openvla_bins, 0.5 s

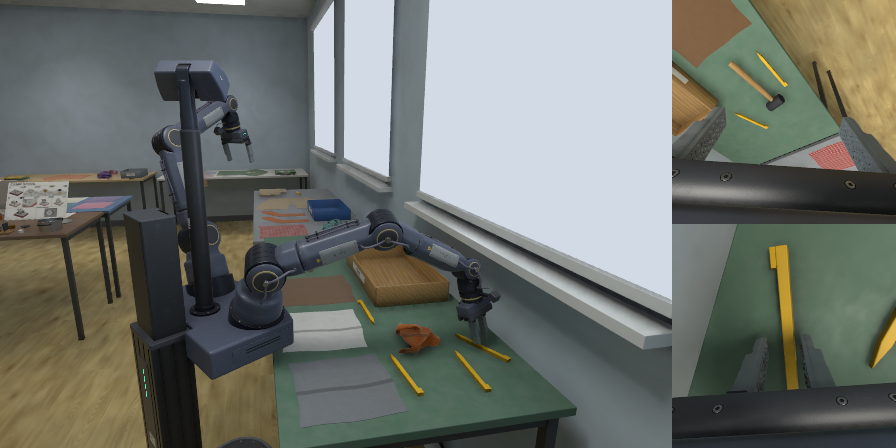R 446 348 1253, 25 96 11, -79 27 -56, 30. L -397 -271 1689, 14 87 47, -87 -12 48, 110. Base. Camera 688, 0 -97 -25

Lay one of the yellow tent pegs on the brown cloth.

128 133 129 128 128 128 70 128 128 128 128 128 128 255 128 128 128
